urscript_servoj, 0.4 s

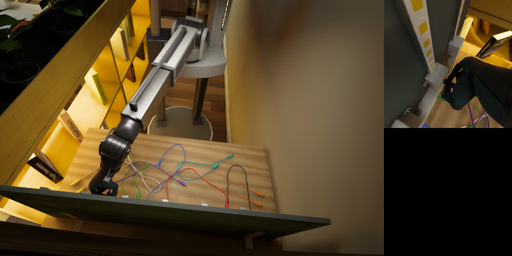R joints 25 88 236 -14 -63 86, 783 -369 155, 44 23 -87, -11 -94 -31, 0, tips 17 37 104, 19 57 103, 7 32 70, -7 28 64, -17 31 56. Torso joints 705. Base. Camera 1011 -160 899, -57 15 -81, 12 99 9
servoj([0.4437, 1.5311, 0.236, -0.2519, -1.0990, 1.5081])
rq_move(255)
set_thumb([0.017, 0.037, 0.104])
set_index([0.019, 0.057, 0.103])
set_middle([0.007, 0.032, 0.070])
set_ring([-0.007, 0.028, 0.064])
set_little([-0.017, 0.031, 0.056])
set_torso([0.705])
set_base([0.000, 0.000, 0.0000])

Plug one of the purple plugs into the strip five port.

servoj([0.4370, 1.5296, 0.246, -0.2534, -1.1008, 1.5099])
set_thumb([0.022, 0.063, 0.083])
set_index([0.025, 0.034, 0.083])
set_ring([-0.008, 0.028, 0.063])
set_little([-0.016, 0.031, 0.057])
set_base([0.000, 0.000, 0.0001])
